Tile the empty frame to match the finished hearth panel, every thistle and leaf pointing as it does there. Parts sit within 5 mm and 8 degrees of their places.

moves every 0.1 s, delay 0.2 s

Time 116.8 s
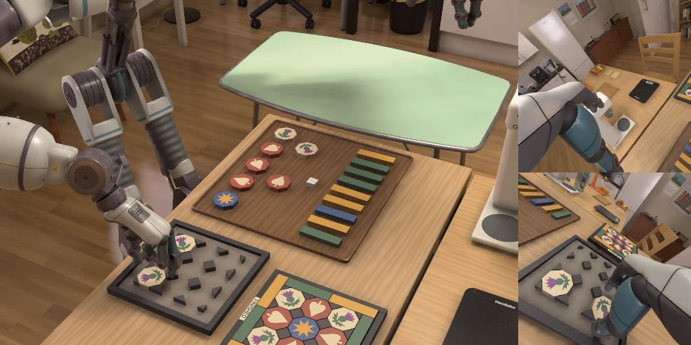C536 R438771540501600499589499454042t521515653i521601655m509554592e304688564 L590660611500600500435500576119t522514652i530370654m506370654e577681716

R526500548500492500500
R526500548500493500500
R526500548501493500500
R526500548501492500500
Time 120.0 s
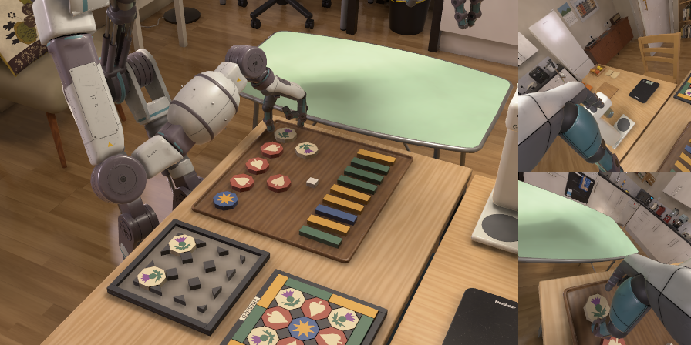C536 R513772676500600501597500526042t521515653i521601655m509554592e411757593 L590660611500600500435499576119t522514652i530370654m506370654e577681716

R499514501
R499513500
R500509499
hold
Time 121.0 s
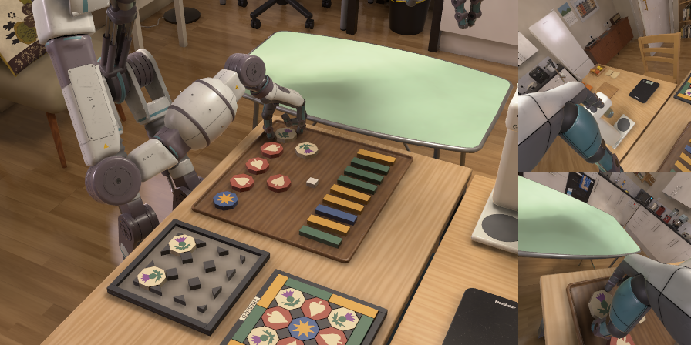C536 R513778677501600501597499526041t521515654i521600655m509554592e407758594 L590660611500600500435499576119t522514652i530370654m506370654e577681716

Rt500504500i501494500
Rt500501500i500498500
Rt501504499i501495499m500500499
Rt501508499i501492499m500500496
R500499500t501509499i501491499
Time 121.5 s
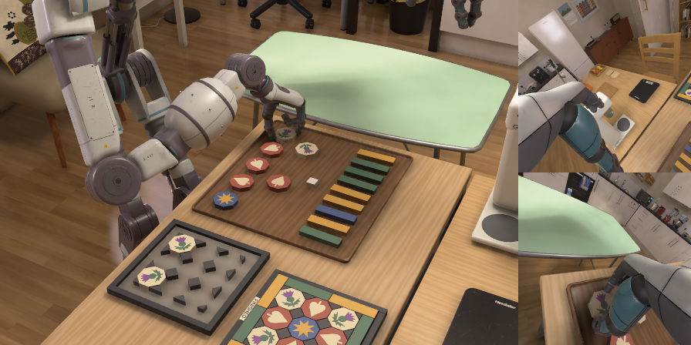C536 R513778677501600501597499526035t521519654i521595655m509554592e407758594 L590660611500600500435499576119t522514652i530370654m506370654e577681716

R500496500t500511499i501490499m500500496
R500491499500501500500m500500496
R499485496m500500496
R497482486500502500500m500500496
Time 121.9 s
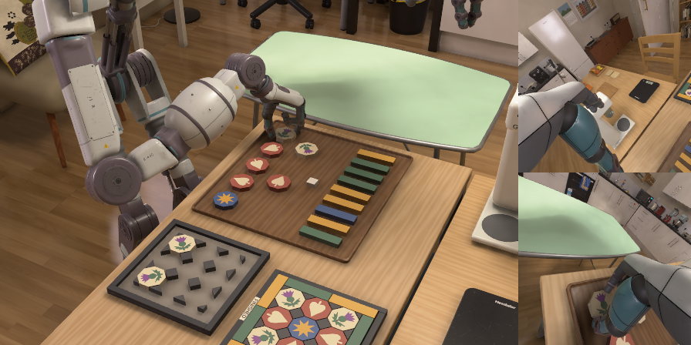C536 R513777677501600501597499526034t522519653i522593655m509554588e407758594 L590660611500600500435499576119t522514652i530370654m506370654e577681716

R492482471500505500500e491492482
R488487459500507501500m500500496e480490476
R486492451500508501500e471490475
R486496448500509500500e465490476
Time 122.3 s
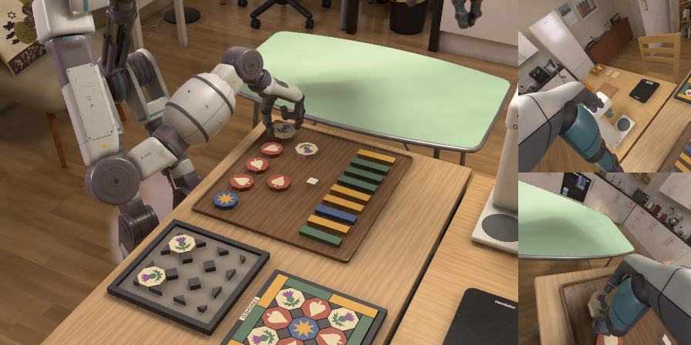C536 R511770670501600501598498522034t521520653i522594655m509554583e406756590 L591660612500600500435500576119t522514652i530370654m506370654e577681716

R486499448500509500500t501511499m500501498e463490477
R486500448499509500500e463488478
R486500447499509500500
R485500447500509501500
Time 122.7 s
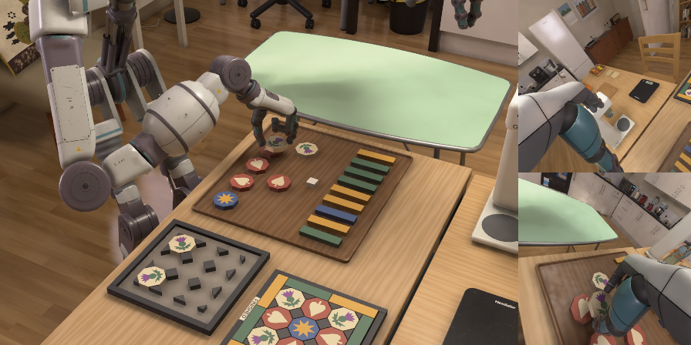C536 R505768649501600501600499509034t521520653i522594655m509554580e392752579 L590660611500600500435500576119t522514652i530370654m506370654e577681716

R485501447500508501500
R486500448500508500500
R486500448499509500500e466482484
R486500448499509500500
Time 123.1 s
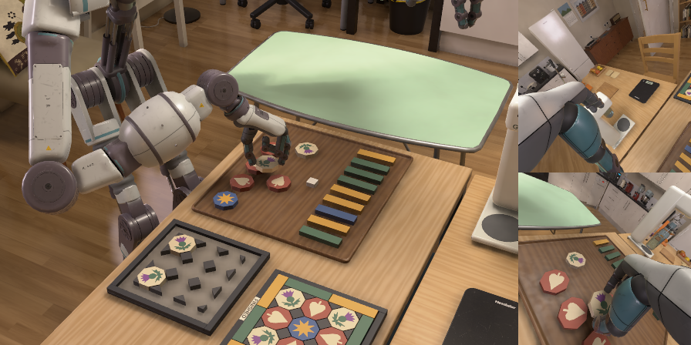C536 R499768626501600501600499497034t521520653i521594655m509555579e376746571 L590660611500600500435500576119t522514652i530370654m506370654e577681716

R486500447499509500500
R485500447500509500500
R485500447500509500500
R485500447500509500500
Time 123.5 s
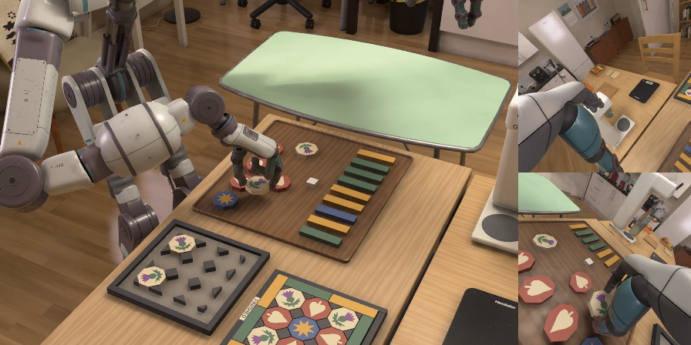C536 R493768604501600500599499484034t521520653i521594655m509555579e361738566 L590660611500600500435500576119t522514652i530370654m506370654e577681716

R486500447500509500500e475480491
R486500447499509500500e477480491
R486500447499509500500e479482493
R485501448500509500500e481484495
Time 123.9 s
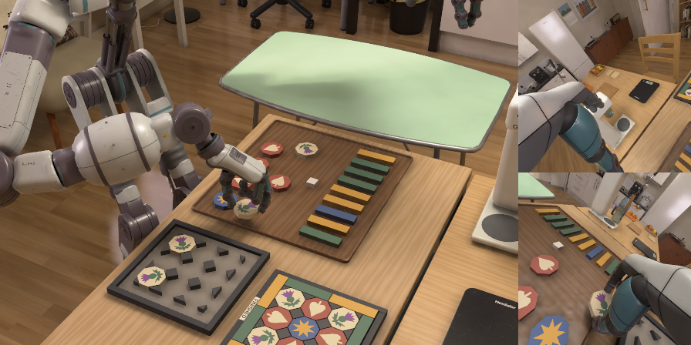C536 R486768581501600501596499471034t521520653i521594655m509555579e349730562 L590660611500600500435500576119t522514652i530370654m506370654e577681716

R485500448500509500500e483484496
R487502453499508500500
R489504460499507500500
R493507474
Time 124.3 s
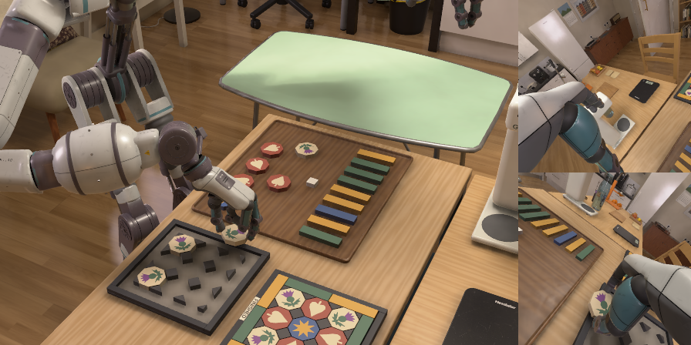C536 R480768559501600501591499458034t521520653i521594655m509555579e340723560 L590660611500600500435500576119t522514652i530370654m506370654e577681716

R497506488499502500500
R499504498
R500502501
hold
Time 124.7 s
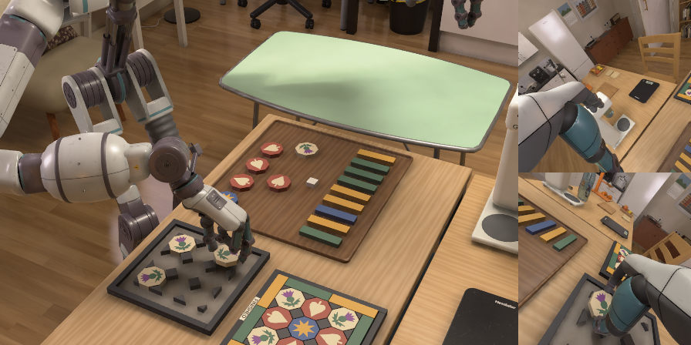C536 R477771546501600500588499452034t521520653i521594655m509555579e337720559 L590660611500600500435499576119t522514652i530370654m506370654e577681716

hold
hold
R500501501501500501500
R499502501
R500503501
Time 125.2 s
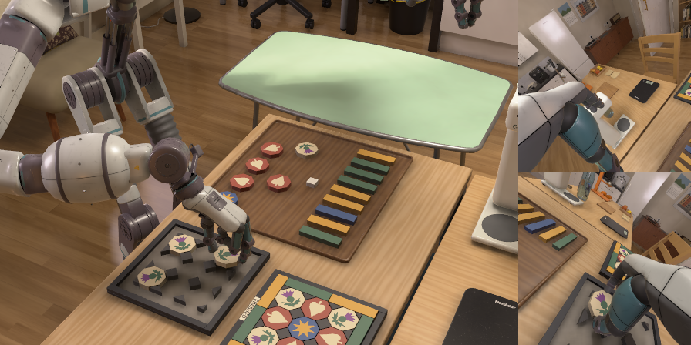C536 R477771546501600500588499452034t521520653i521594655m509555579e337721560 L590660611500600500435499576119t522514652i530370654m506370654e577681716

R500504500
R500506500
R499508500
R500509500
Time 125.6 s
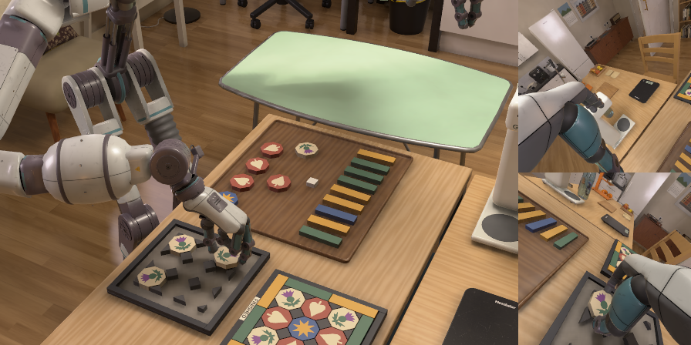C536 R477772547500600500588500452034t521520653i521594655m509555579e338721560 L590660611500600500435499576119t522514652i530370654m506370654e577681716

R500507500
hold
hold
hold
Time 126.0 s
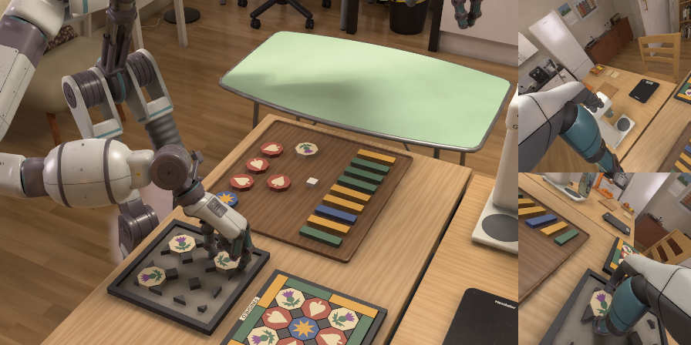C536 R476776547500600500588500452034t521520653i521594655m509555579e338723561 L590660611500600500435499576119t522514652i530370654m506370654e577681716

R500501500t501508499i501493499m500501500
Rt500503500i500498500m500501500
Rt500499500i500501500m500499500
Rm500499500
Rt500499500i500501500
Rt500499500
Rt500497500i500503500
Rt500495500i500506500m500500504
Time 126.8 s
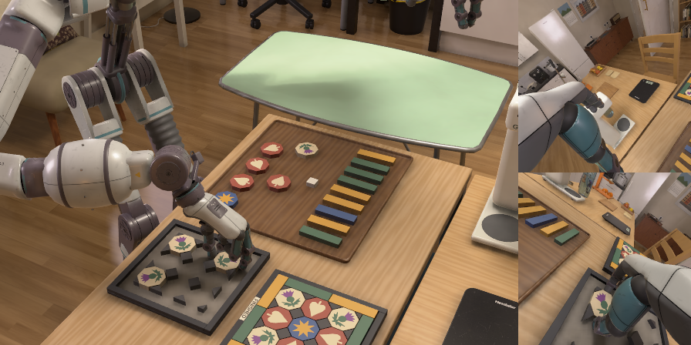C536 R476776547500600500588500452036t521518653i521595655m509555579e337723561 L590660611500600500435499576119t522514652i530370654m506370654e577681716

Rt500497500i500505500m500500507
Rt500499500i500502500m500499510
Rm500500509
Rt500501500
Rm499500503
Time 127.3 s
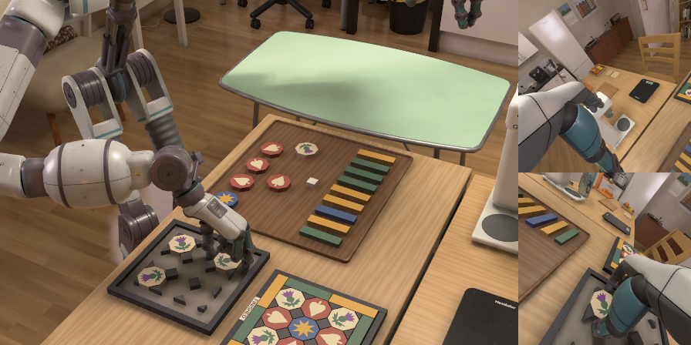C536 R476776547500600500588500452043t521514653i521601655m509554586e337723561 L590660611500600500435499576119t522514652i530370654m506370654e577681716

hold
Rm500500501
R500499500
R500497500
R501494501
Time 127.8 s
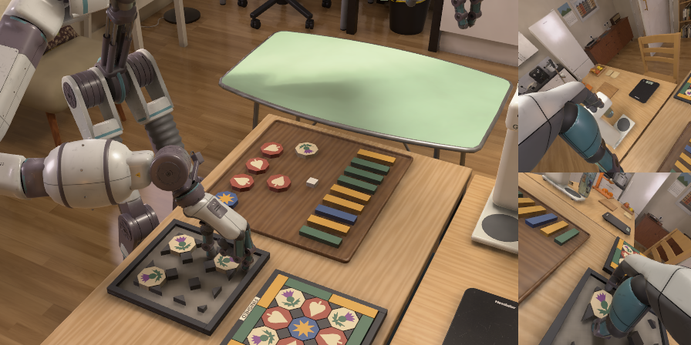C536 R476776547500600500588500452042t521515653i521601655m508554592e337723561 L590660611500600500435499576119t522514652i530370654m506370654e577681716

R502489505
R505485512
R513487527
R520492543e523516502
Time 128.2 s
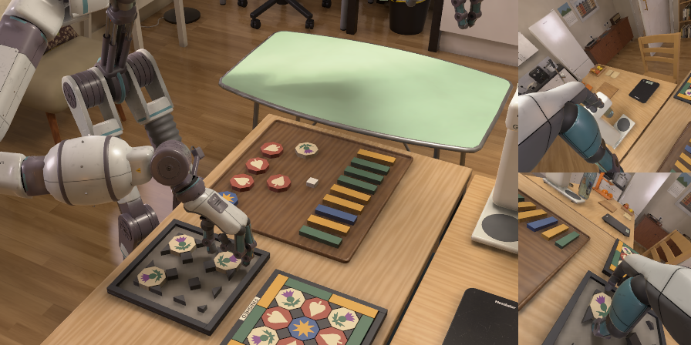C536 R477773548500600500588500452042t521515653i521601655m509554592e338722560 L590660611500600500435499576119t522514652i530370654m506370654e577681716

R523497551500501500500e529522505
R524498552e532525508
R524499553e535526511
R524499553
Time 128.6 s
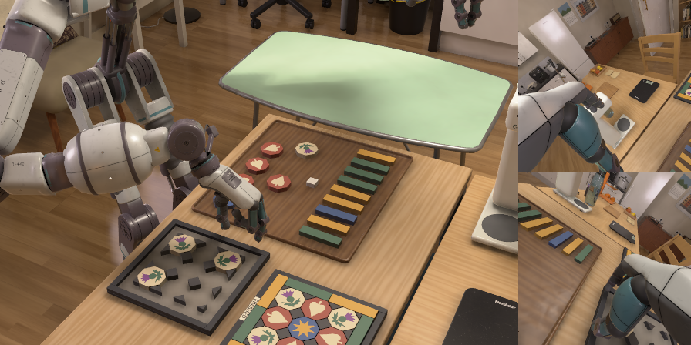C536 R485770566501600500587500451042t521515653i521601655m509554592e346728561 L590660611500600500435499576119t522514652i530370654m506370654e577681716

R523501552
R524501552
R524500552e542523517
R524500552e543521518
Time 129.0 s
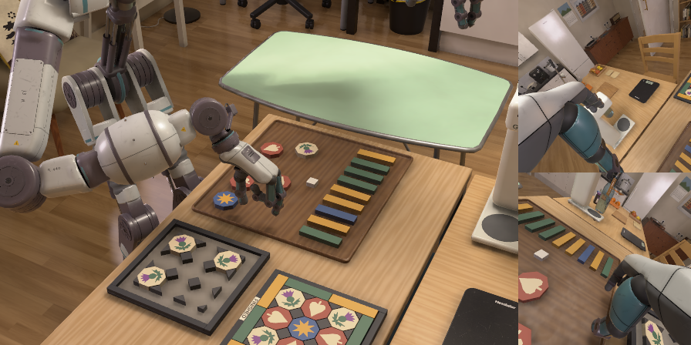C536 R495770588501600500587500451042t521515653i521601655m509554592e362740567 L590660611500600500435499576119t522514652i530370654m506370654e577681716

R524500552e543520522
R524500552500501500500e544519525
R523500552e544517526
R523500553e543516528
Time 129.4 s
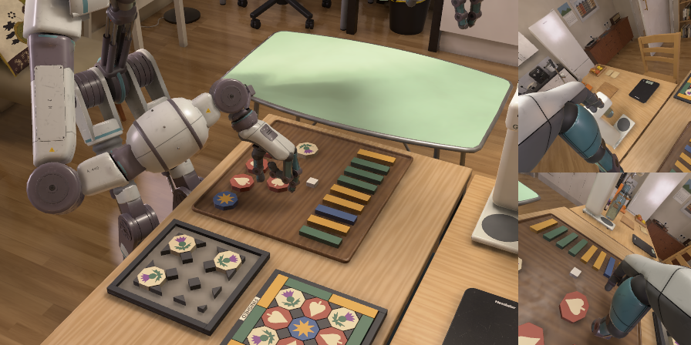C536 R506769611501600501587500451042t521515653i521601655m509554592e380749575 L590660611500600500435499576119t522514652i530370654m506370654e577681716

R524499553e543514530
R524500552e542512531
R523501551e540510532
R522501550e538508533
